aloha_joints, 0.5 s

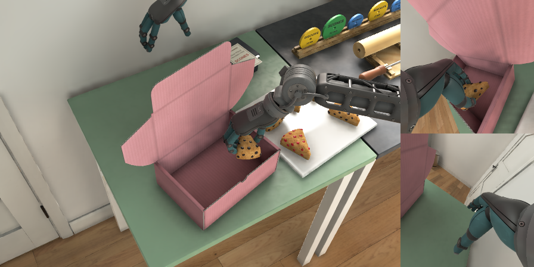R joints 18 15 -15 103 9 -81 18, 585 -209 248, 0 0 -100, 100 0 0, 96, tips 15 -12 123, 21 106 124, 4 106 125, -13 107 122. L joints 24 29 -48 96 20 -58 29, 534 104 128, -1 1 -100, -94 34 1, 40, tips 15 -16 124, 21 -68 125, 4 -76 125, -13 -79 121. Torso joints 549. Base. Camera 958 635 1009, -30 -54 -79, -87 49 -1
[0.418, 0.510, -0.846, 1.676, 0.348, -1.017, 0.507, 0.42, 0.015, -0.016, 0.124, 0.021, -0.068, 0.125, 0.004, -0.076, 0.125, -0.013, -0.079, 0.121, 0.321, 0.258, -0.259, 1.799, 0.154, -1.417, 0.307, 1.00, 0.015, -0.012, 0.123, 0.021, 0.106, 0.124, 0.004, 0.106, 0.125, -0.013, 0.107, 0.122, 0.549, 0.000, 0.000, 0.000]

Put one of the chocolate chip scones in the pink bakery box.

[0.390, 0.439, -0.899, 1.454, 0.272, -0.826, 0.526, 0.27, 0.015, -0.024, 0.123, 0.021, -0.063, 0.124, 0.004, -0.074, 0.125, -0.013, -0.079, 0.121, 0.321, 0.258, -0.259, 1.800, 0.154, -1.419, 0.307, 1.00, 0.015, -0.012, 0.123, 0.021, 0.106, 0.124, 0.004, 0.106, 0.125, -0.013, 0.107, 0.122, 0.549, 0.000, 0.000, 0.000]
